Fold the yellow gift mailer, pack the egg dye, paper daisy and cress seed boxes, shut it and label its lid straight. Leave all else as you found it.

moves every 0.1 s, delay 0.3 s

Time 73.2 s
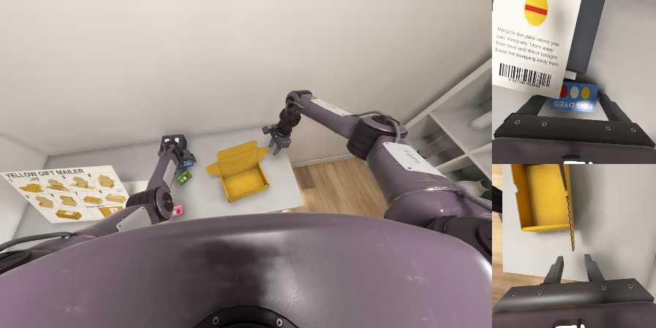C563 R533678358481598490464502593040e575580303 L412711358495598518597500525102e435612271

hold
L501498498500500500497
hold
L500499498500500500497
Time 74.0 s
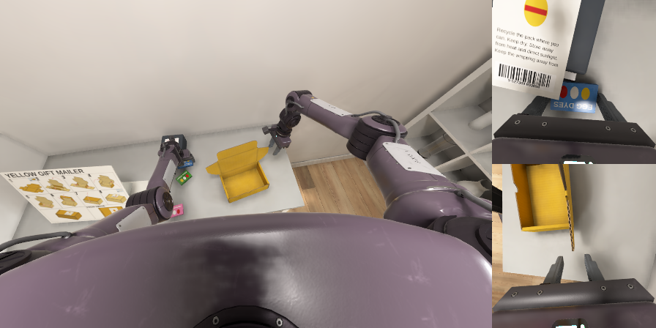C563 R533678358481598490464502593040e575580303 L412711358495598518597500525090e435612271

hold
L500499498500500500497
hold
hold
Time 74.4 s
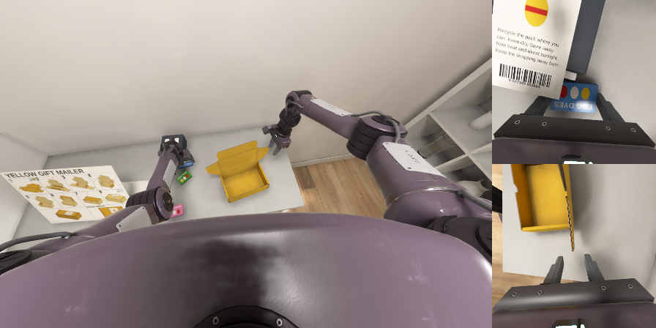C563 R533678358481598490464502593040e575580303 L412711358495598518597500525085e435612271

L500498499e495498503
Le491498501
Le489497501
L500497497e489497500
L501486497500502500500e494503491
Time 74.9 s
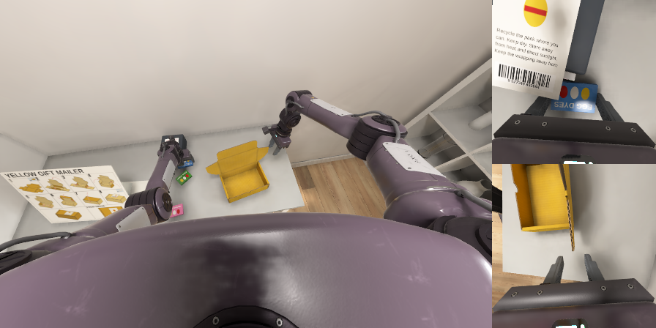C563 R533678358481598490464502593040e575580303 L412710358495598518597500525083e435612271

L503472495501504500500e500510482
L506459491501508500500e503514474
L511453484500514500500
L517459473500518500500
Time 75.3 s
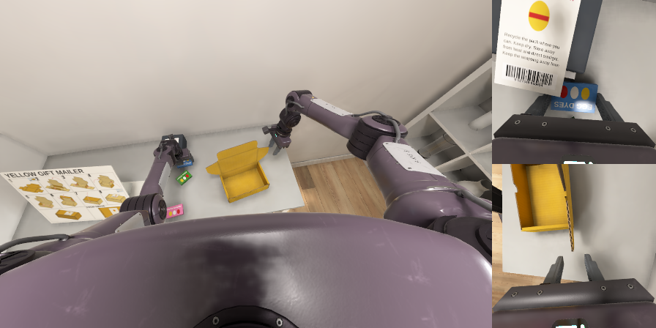C563 R533678358482598490464502593040e575580303 L412707358495598518597500523083e431613267

L523470463500519499500
L526483456499519499500
L528492454499518500500
L530497452500518500500
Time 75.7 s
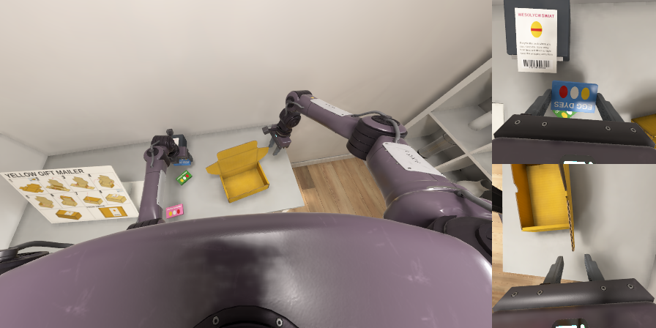C563 R533678358481598490464502593040e575580303 L418689349499598520600500502083e434621252

L531498452500517500500
L532499453500517500500
L535500456500518499500
L540500464499518499500
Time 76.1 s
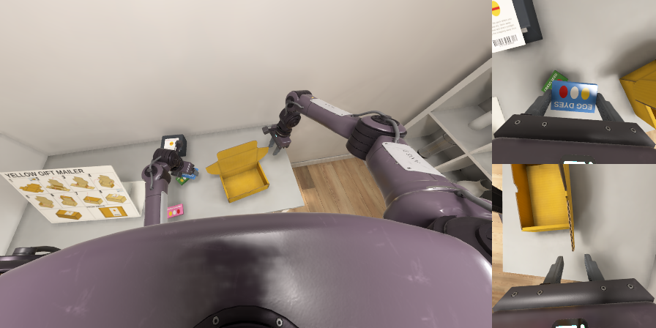C563 R533678358481598490464502593040e575580303 L430685329504598519597500475083e441624233

L546499474499518500500
L550499488500517500500
L553500500500517500500
L553500510500517500500
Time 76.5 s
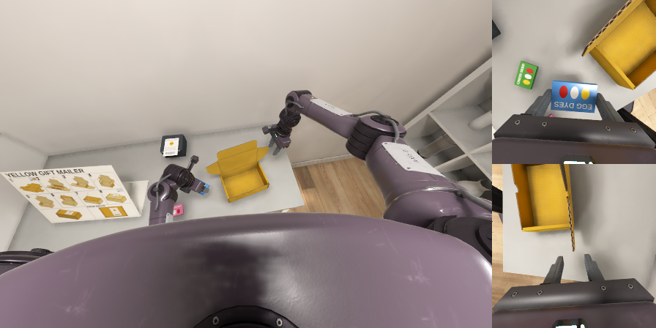C563 R533678358481598490464502593040e574580304 L446685312509598516587500450083e445623216

R500499499 L553500514500517499500
L553500516500517499500
L552499516500517500500
L552498516500517500500
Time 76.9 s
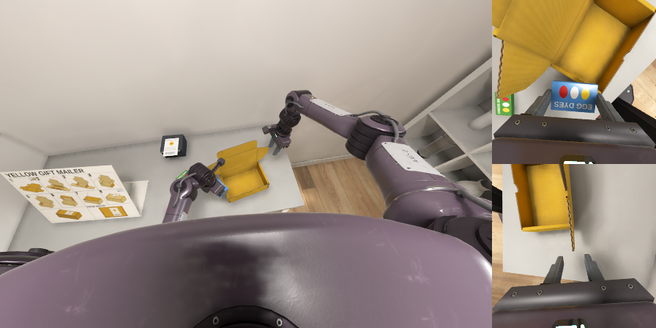C563 R533678358481598490464502593040e574580304 L469685313513598514571501429083e440623218

L551499517500517499500
L549501520500515499500
L545503521500512499500
L533505520500507500500
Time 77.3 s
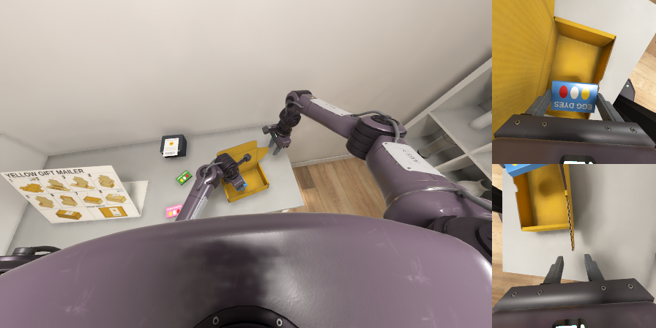C563 R533678358481598490464502593040e574580303 L493685320516598509550500413083e444624233

L520506517501503500500
L509504509
hold
hold
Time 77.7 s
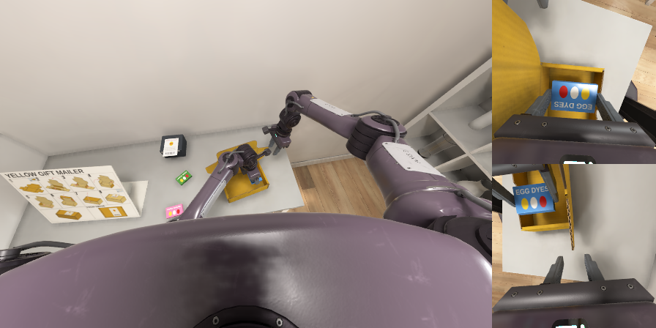C563 R533678358481598490464502593040e574580303 L509688329517598506536500407083e452621250

hold
L499512500500500499500
L500526500
L500532500e498494517
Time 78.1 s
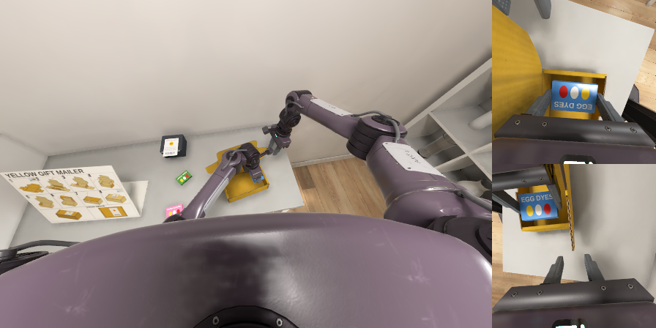C563 R533678358481598490464502593040e574580303 L511688331517598507536500407083e453620253

L499531500e498492520
L498525499e500493517
L499518498e502494514
L500514498e503493514
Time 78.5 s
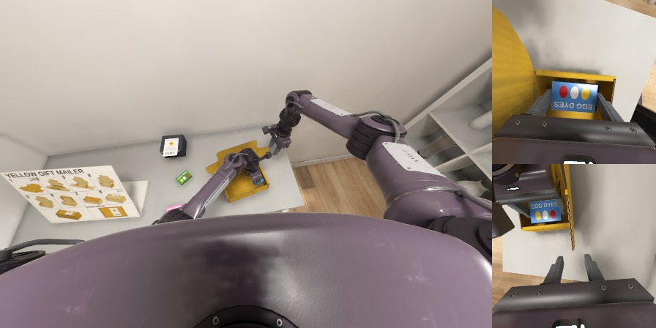C563 R533678358481598490464502593040e574580303 L512700331518598507536500407083e452619257

L500512498500500500512e504493512
L499507499
hold
hold
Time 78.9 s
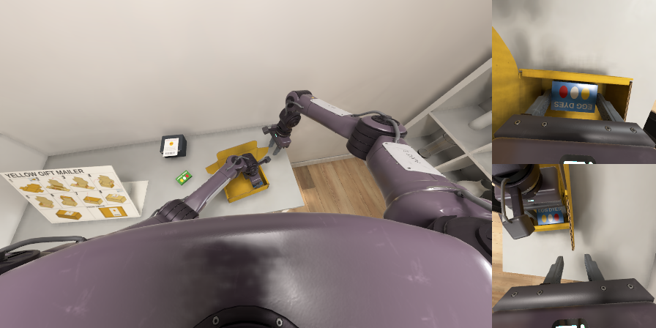C563 R533678358481598490464502593040e574580303 L511709331518598507536500407083e452616263

hold
hold
hold
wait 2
L500498498
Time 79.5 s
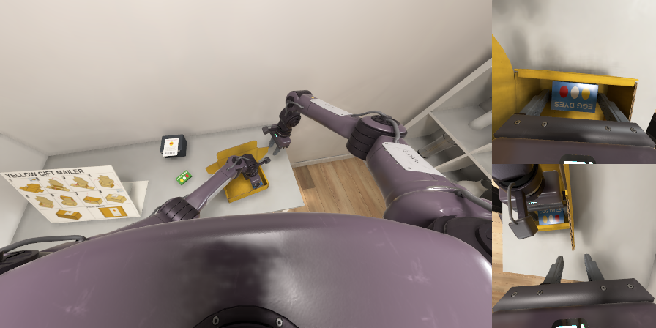C563 R533678358481598490464502593040e574580303 L511710331518598507536500407095e453615264

hold
L499499498
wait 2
L499486499
L499471498
L499458495
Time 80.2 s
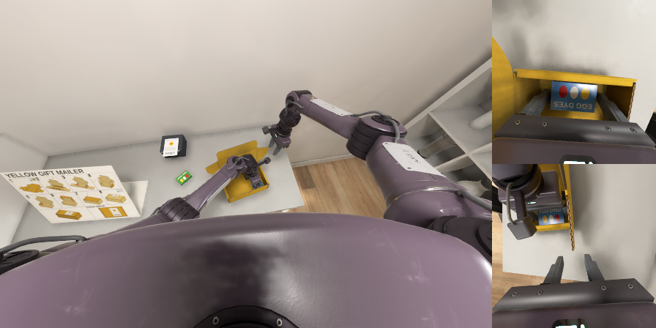C563 R533678358481598490464502593040e574580303 L512710331518598507536500407095e453615264

L496454491500501500509
L482462484500508501500
L466476478501516502500
L454489477501522502500
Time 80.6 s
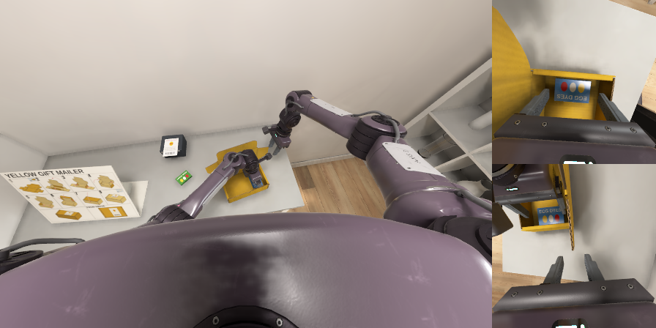C563 R533678358481598490464502593040e574580303 L511696330518598507536500407095e450618259

L448497478501526503500
L447501478501527503500
L447502478501527503500
L447501479501527503500e488502485
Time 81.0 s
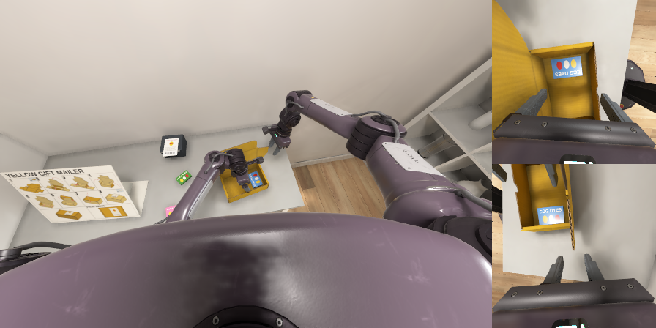C563 R533678358481598490464502593040e574580303 L496687322517598504511502401104e444622249

L447501479501527504500e496503481
L448501478501527504500e500502480
L447501479501526503500e504502480
L447501480501526503500e511502479
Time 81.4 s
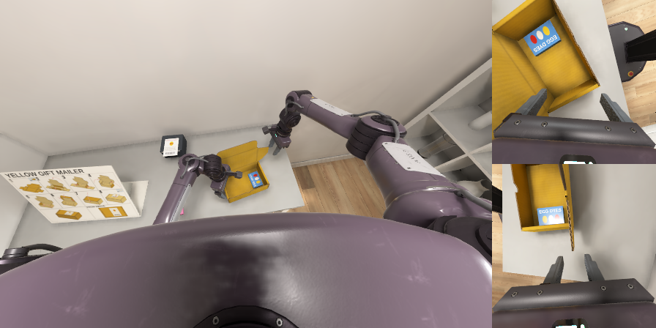C563 R533678358481598490464502593040e575580303 L473687313513599501471504404104e436623241

L448502479501527503500e513501479
L448501479501527504500e508500482
L448500480502526504500e498500485
L448501480502526503500e487499486
